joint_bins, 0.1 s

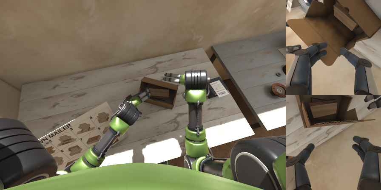R joints -7 -5 133 -20 -99 -77, 506 -162 265, 55 39 -74, -9 90 42, 100, tips 0 -59 146, 12 58 147, -12 58 146. L joints -38 -20 124 -28 -73 -23, 456 2 199, 75 -53 -41, 14 72 -68, 32, tips 0 25 145, 12 -24 147, -12 -24 147. Torso joints 737. Base. Camera 94 2 902, 44 1 -90, 2 -100 0

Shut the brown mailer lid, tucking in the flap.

130 141 105 136 127 124 203 128 128 128 128 128 128 128 128 128 128 132 131 139 119 133 65 128 128 128 128 128 128 128 128 128 128 128 128 128
